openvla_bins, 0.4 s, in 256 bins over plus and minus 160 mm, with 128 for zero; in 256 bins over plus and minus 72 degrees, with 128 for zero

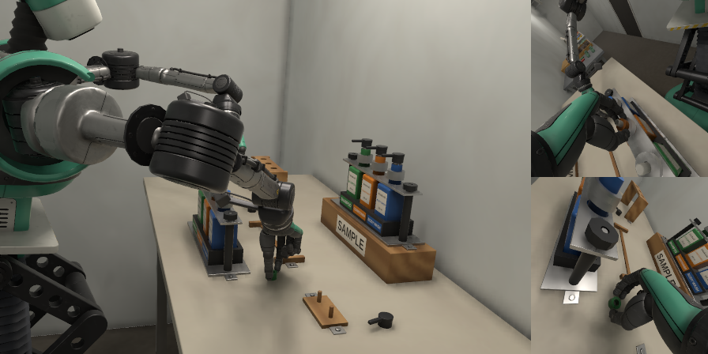R 13 190 1080, -5 96 26, 23 -25 94, 26, tips 15 26 124, 24 67 126, 7 67 125, -10 40 66, -21 39 59. L -108 8 1185, -8 96 25, -12 -26 96, 18, tips 17 -30 124, 24 -63 125, 6 -64 125, -10 -43 56, -22 -42 51. Base. Camera 1293, 6 -96 -27

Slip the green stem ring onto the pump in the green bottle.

128 131 129 128 128 128 39 128 130 127 127 126 127 128 126 127 128 128 128 128 128 128 128 128 128 128 128 128 95 127 134 128 128 120 128 128 120 128 128 130 132 128 130 131 128 128 128
